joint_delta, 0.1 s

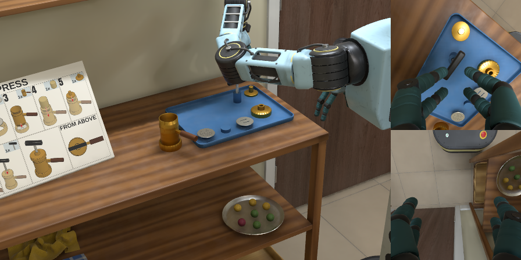R joints 22 8 -39 104 22 -115 -45, 406 -63 -25, 0 0 -100, 0 100 0, 112, tips 19 -66 131, 19 66 131, -19 66 131, -19 -66 131. L joints 76 34 -62 73 -107 106 -111, 568 230 136, -1 0 -100, -81 -59 1, 24, tips 19 20 131, 19 -20 131, -19 -20 131, -19 20 131. Torso joints 646. Base. Camera -991 1034 948, 79 -33 -51, -41 -91 -5

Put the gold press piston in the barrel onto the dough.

L503397469399472449483501t500500500i500499500m500499500r500501500 B500500500
